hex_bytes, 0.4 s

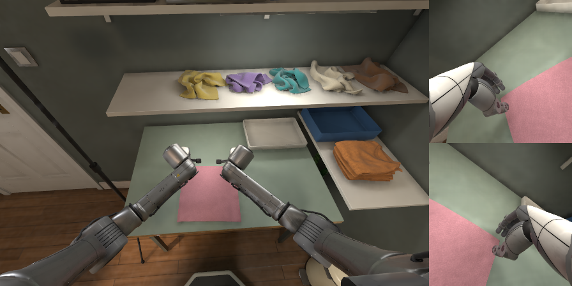R 93 774 509, 0 100 -5, 6 5 100, 31, tips 15 27 134, 25 74 136, 6 74 135, -11 75 131. L -137 774 512, 0 100 -6, 5 -6 -100, 31, tips 15 -27 135, 24 -74 136, 7 -74 135, -12 -75 132. Base. Camera 1623, 0 76 65, 100 0 0

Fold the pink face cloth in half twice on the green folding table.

80A88192F800800800B35800800800800800800800800800800800800807784922800800800B31800800800800800800800800800800800800800800800
